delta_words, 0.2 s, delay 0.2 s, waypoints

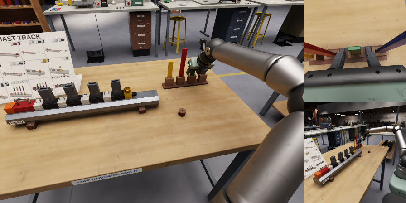R 218 401 704, -12 79 60, 98 0 20, 46. Base. Head -10 41. Camera 1329, 0 66 76, 100 0 0

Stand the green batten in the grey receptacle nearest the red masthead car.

R down 1 tipaway 1 close 46 B500500500 E498500
